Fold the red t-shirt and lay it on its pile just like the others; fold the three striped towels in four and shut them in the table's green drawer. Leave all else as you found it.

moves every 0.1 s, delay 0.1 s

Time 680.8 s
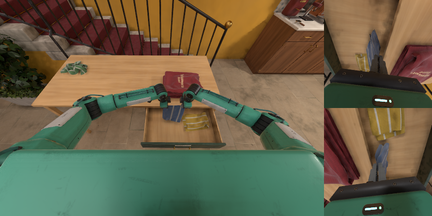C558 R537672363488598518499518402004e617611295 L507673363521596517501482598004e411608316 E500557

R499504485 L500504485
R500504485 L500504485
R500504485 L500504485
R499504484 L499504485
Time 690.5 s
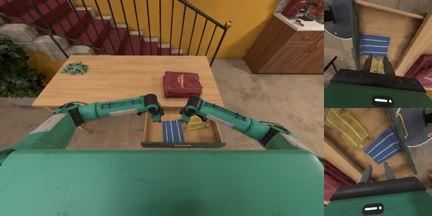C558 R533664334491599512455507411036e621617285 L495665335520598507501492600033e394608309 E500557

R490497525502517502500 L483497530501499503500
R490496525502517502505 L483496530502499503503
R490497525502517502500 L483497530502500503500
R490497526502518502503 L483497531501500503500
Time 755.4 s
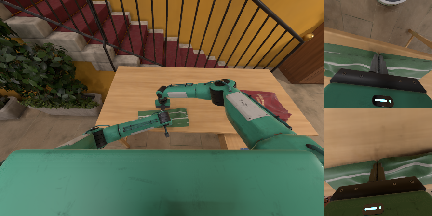C558 R499694363500599486600501504002e567591328 L501695334499597523400500496005e415635290 E500557

R500491500e499493503 L499494498
R500489500 L499490499
R500488499 L500487500500500500490
R500485499 L500484499
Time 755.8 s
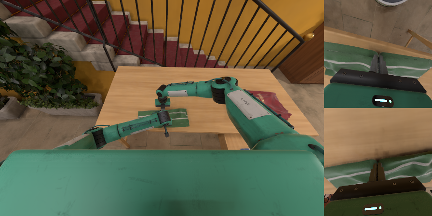C558 R499691363500599486600500504002e568589329 L500692334499597522400500496005e414635290 E500557

R500482499 L500482499
R500480499 L500481499
R500480499 L500481499e499494507
R500480499 L500480499e499494508
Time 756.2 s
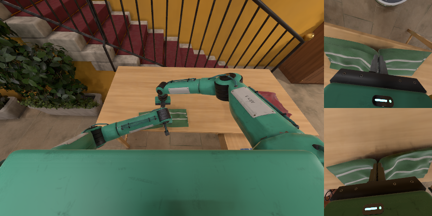C558 R499683363500599487600500504002e571583330 L500684334499597522400500496004e413633292 E500557

R500482499 L500482499e500495506
R500489499 L500489498500500500500e500498504
hold
hold
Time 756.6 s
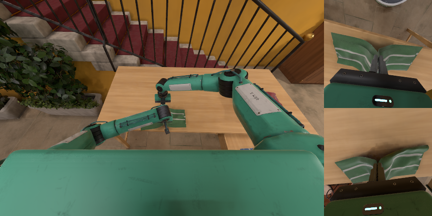C558 R499677363500599486600500504002e573580331 L500678334499597523400500496004e413632293 E500557

R500499499
R500498499 L501498500
R500489499 L500489500
R500479500 L500479500
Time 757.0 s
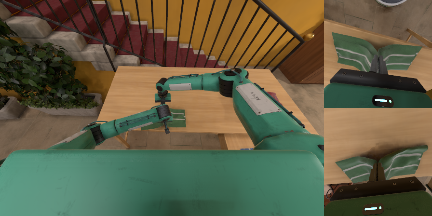C558 R499675363500599486600500504002e573579331 L500676334499597523400500496004e413632294 E500557

R500475500e503485503 L500475500
R501475500e501484504 L500475499
R500475500 L500476500
R500475500 L500475500
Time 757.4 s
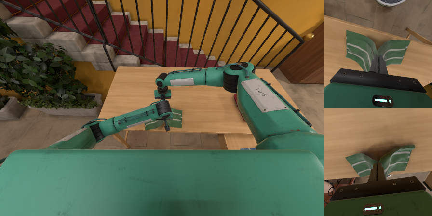C558 R499666364500599487600500504002e575574332 L500667334499597523400500496004e413630296 E500557

R500475500 L500475500
R500475500 L500476500
R500475500 L500476500
R500475500 L500475500e503490512
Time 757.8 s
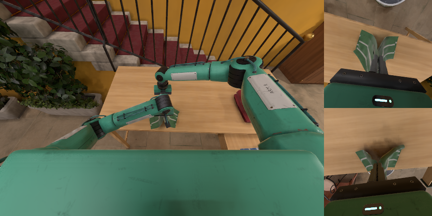C558 R499654364500599487600500504002e578567333 L501655335499597523400500496004e415627300 E500557

R500475500 L500475500e500485517
R500475501 L500475500e498480520
R499475500 L499475500e497477521
R500475500 L499476499e497476521
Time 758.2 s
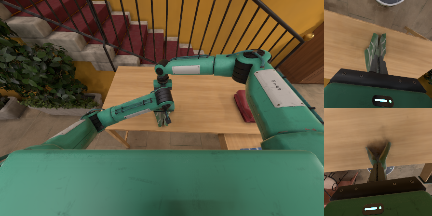C558 R499645364500599487600500504002e579562333 L501646336499597523400500496004e415622306 E500557

R500476500 L500477499e497475520
R500478500 L500479500e497475519
R500479500 L500480500e497474518
R501481500500501500500 L499481500500501500500e496474517
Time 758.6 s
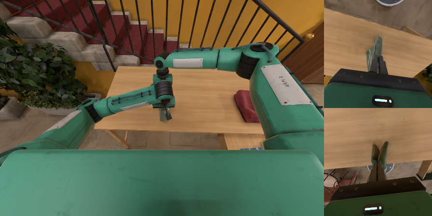C558 R499635365500599487600500504002e581557333 L500636336499597523400500495004e413611314 E500557

R503487499500506500500 L497486499500506500500e491473514
R505494496499511500500 L495493498500511500500e485474510
R506496495500512500500 L493496498500513500500e483474508
R506496496500513500500e508496498 L493497497499513500500e483476506
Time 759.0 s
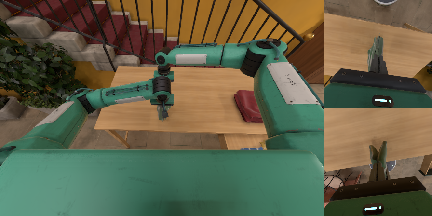C558 R501630364499599486600500493002e583554333 L499631336502597523400500507004e409600320 E500557

R507496497500513500500 L493497498499513500500e485482503
R507496496500513500500 L494496498500513500500
R507497496500513500500 L494496498500514500500
R506496496500513500500 L494497498500514500500
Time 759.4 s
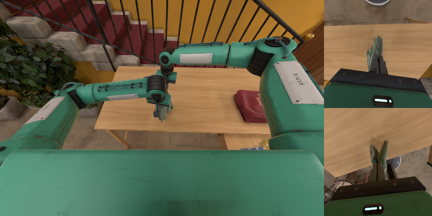C558 R504629363496599487596500474002e588552332 L496630336506597522404500526004e402592322 E500557

R506497495500514500500 L494498499500513500500
R506499494500514500500 L494499500500513500500
R506500493500513500500 L495499500500513500500
R506499494500513500500e506496498 L494499500500513501500
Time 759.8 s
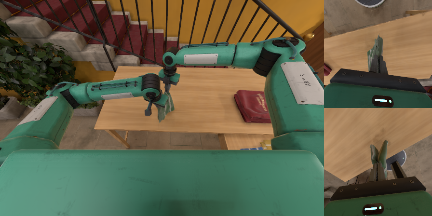C558 R506628361493599488589500455002e592551330 L494630336511597520411500545004e397590321 E500557

R506499494500513500500 L494499501500513500500
R505499494500513500500 L495499501500513500500
R506499493500513500500 L495499500500513500500
R506499494500513500500 L495499500500514500500e491501495
